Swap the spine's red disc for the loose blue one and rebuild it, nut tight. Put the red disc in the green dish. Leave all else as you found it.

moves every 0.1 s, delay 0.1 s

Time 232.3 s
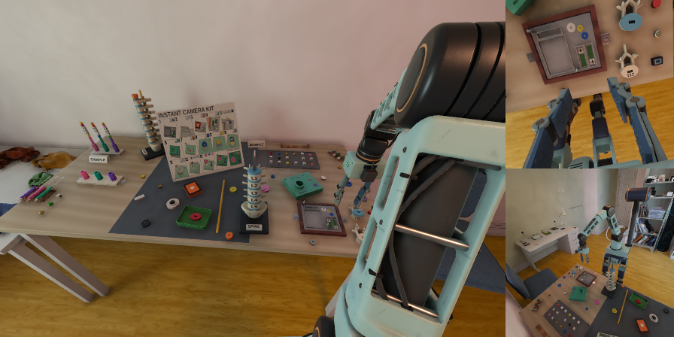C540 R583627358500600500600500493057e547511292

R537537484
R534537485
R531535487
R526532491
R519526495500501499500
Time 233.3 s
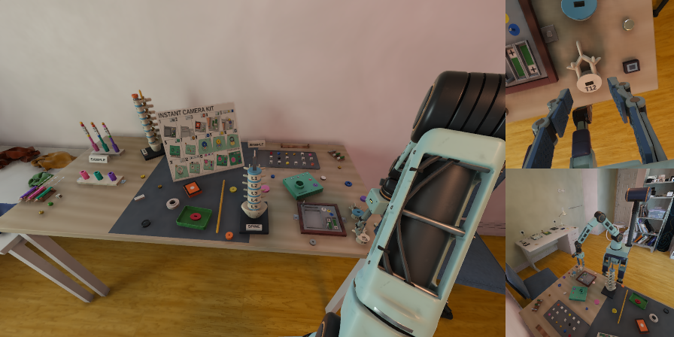C540 R605654349500600500600500492057e564523302

hold
R499505500
R499510500500499500500
R499517500
R500521500
R500520500
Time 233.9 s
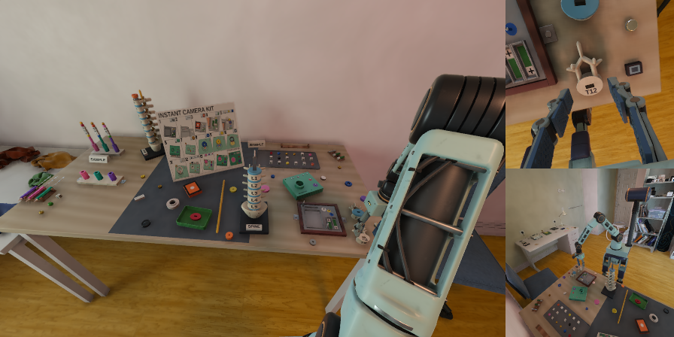C540 R605658349500600500600500493057e565525304

R500516500
R500511500
R500507500
hold
hold
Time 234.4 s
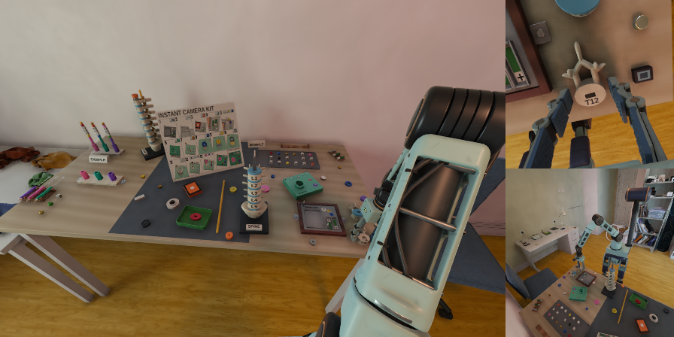C540 R605666349500600500600500493057e567529307

R500500500500500500480
hold
hold
hold
hold
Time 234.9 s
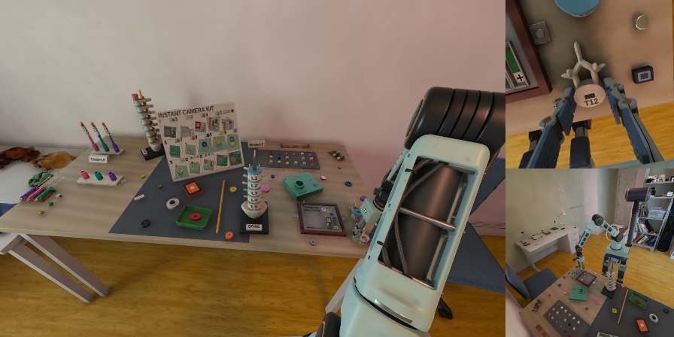C540 R605666349500600500600500493043e567529307

hold
R500498500500500500493
R501492500500500500504
R500485500
R495476500
